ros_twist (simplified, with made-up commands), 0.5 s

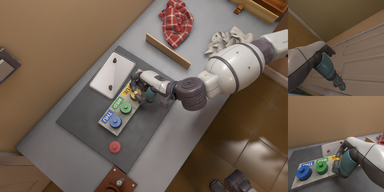R 764 106 59, 17 54 -82, 97 -25 3, 0, tips 26 44 132, 27 75 135, 9 56 79. L 493 657 439, 92 36 -18, 40 -81 43, 119, tips 21 14 152, 30 -130 154, 6 -130 154. Base. Camera 551 271 870, 22 -22 -95, -62 -78 4

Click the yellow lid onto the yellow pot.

right_twist: {linear: {x: -0.001, y: -0.001, z: -0.048}, angular: {x: 0.00, y: 0.00, z: 0.00}}
right_gripper: {position: 0.000}
right_thumb: {thumb_x: 0.000, thumb_y: 0.007, thumb_z: -0.004}
right_index: {index_x: 0.001, index_y: -0.007, index_z: -0.004}
right_middle: {middle_x: 0.000, middle_y: 0.000, middle_z: 0.000}
left_twist: {linear: {x: 0.000, y: 0.000, z: 0.000}, angular: {x: 0.00, y: 0.00, z: 0.00}}
left_gripper: {position: 0.119}
left_thumb: {thumb_x: 0.000, thumb_y: 0.000, thumb_z: 0.000}
left_index: {index_x: 0.000, index_y: 0.000, index_z: 0.000}
left_middle: {middle_x: 0.000, middle_y: 0.000, middle_z: 0.000}
cmd_vel: {linear: {x: 0.000, y: 0.000}, angular: {z: 0.000}}
